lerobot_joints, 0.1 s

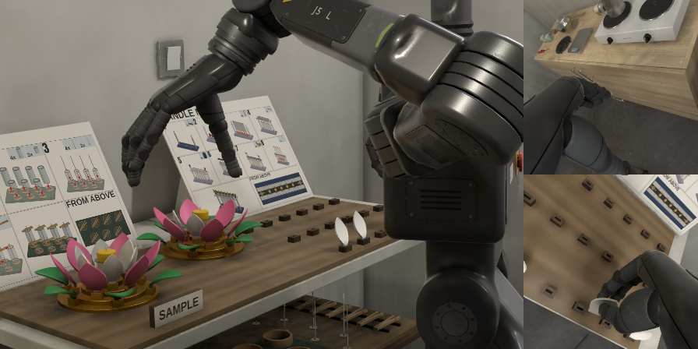R joints 87 125 -85 127 84 -69 23, 196 -515 133, -25 9 -96, 91 -33 -27, 0, tips 16 39 124, 24 52 125, 6 53 125, -10 43 56, -22 42 51. L joints 66 118 -28 137 96 -86 57, 242 423 317, 0 0 -100, -87 -50 0, 96, tips 15 12 123, 21 -106 124, 4 -106 125, -13 -107 122, -28 -104 102. Torso joints 317. Base. Camera -193 1332 504, 34 -92 -19, -94 -34 -3
{"right_j1.pos": 86.8, "right_j2.pos": 125.2, "right_j3.pos": -85.3, "right_j4.pos": 126.9, "right_j5.pos": 84.5, "right_j6.pos": -69.3, "right_j7.pos": 23.3, "right_grip.pos": 0, "right_thumb_x.pos": 15.5, "right_thumb_y.pos": 39.2, "right_thumb_z.pos": 123.7, "right_index_x.pos": 24.1, "right_index_y.pos": 52.1, "right_index_z.pos": 125.5, "right_middle_x.pos": 6.2, "right_middle_y.pos": 52.9, "right_middle_z.pos": 124.9, "right_ring_x.pos": -10.3, "right_ring_y.pos": 42.9, "right_ring_z.pos": 55.6, "right_little_x.pos": -22.0, "right_little_y.pos": 42.0, "right_little_z.pos": 51.0, "left_j1.pos": 66.3, "left_j2.pos": 118.4, "left_j3.pos": -28.4, "left_j4.pos": 136.8, "left_j5.pos": 96.2, "left_j6.pos": -86.3, "left_j7.pos": 56.7, "left_grip.pos": 100, "left_thumb_x.pos": 15.1, "left_thumb_y.pos": 12.0, "left_thumb_z.pos": 123.1, "left_index_x.pos": 21.1, "left_index_y.pos": -105.7, "left_index_z.pos": 124.2, "left_middle_x.pos": 4.0, "left_middle_y.pos": -106.2, "left_middle_z.pos": 125.3, "left_ring_x.pos": -12.5, "left_ring_y.pos": -106.9, "left_ring_z.pos": 121.5, "left_little_x.pos": -28.1, "left_little_y.pos": -104.4, "left_little_z.pos": 102.2, "t1.pos": 316.9, "forward.pos": 0.0, "left.pos": 0.0, "turn_left.pos": 0.0}

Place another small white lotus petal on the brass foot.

{"right_j1.pos": 86.2, "right_j2.pos": 121.0, "right_j3.pos": -79.6, "right_j4.pos": 127.0, "right_j5.pos": 85.3, "right_j6.pos": -74.9, "right_j7.pos": 30.5, "right_grip.pos": 0, "right_thumb_x.pos": 17.2, "right_thumb_y.pos": 49.4, "right_thumb_z.pos": 120.1, "right_index_x.pos": 22.6, "right_index_y.pos": 47.2, "right_index_z.pos": 123.6, "right_middle_x.pos": 5.8, "right_middle_y.pos": 48.2, "right_middle_z.pos": 122.8, "right_ring_x.pos": -10.6, "right_ring_y.pos": 43.2, "right_ring_z.pos": 55.4, "right_little_x.pos": -21.4, "right_little_y.pos": 41.5, "right_little_z.pos": 51.8, "left_j1.pos": 66.1, "left_j2.pos": 118.2, "left_j3.pos": -28.4, "left_j4.pos": 136.7, "left_j5.pos": 96.1, "left_j6.pos": -86.3, "left_j7.pos": 56.7, "left_grip.pos": 100, "left_thumb_x.pos": 15.1, "left_thumb_y.pos": 12.0, "left_thumb_z.pos": 123.1, "left_index_x.pos": 21.1, "left_index_y.pos": -105.7, "left_index_z.pos": 124.2, "left_middle_x.pos": 4.0, "left_middle_y.pos": -106.2, "left_middle_z.pos": 125.3, "left_ring_x.pos": -12.5, "left_ring_y.pos": -106.9, "left_ring_z.pos": 121.5, "left_little_x.pos": -28.1, "left_little_y.pos": -104.4, "left_little_z.pos": 102.2, "t1.pos": 317.3, "forward.pos": 0.0, "left.pos": -0.2, "turn_left.pos": 0.0}
